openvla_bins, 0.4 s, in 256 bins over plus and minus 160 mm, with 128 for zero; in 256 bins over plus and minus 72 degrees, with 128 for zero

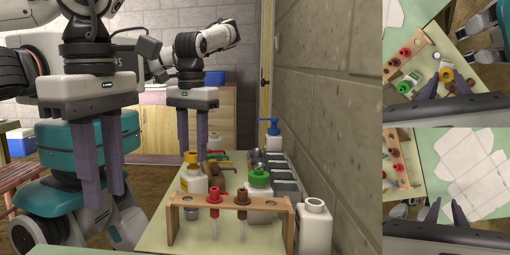R -122 92 392, 3 97 23, -44 22 -87, 34. L 4 66 691, 3 97 23, -75 -13 65, 46. Base. Camera 359, -3 -97 -23

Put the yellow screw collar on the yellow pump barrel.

128 128 128 128 128 128 67 129 145 132 128 126 127 75 128 128 128
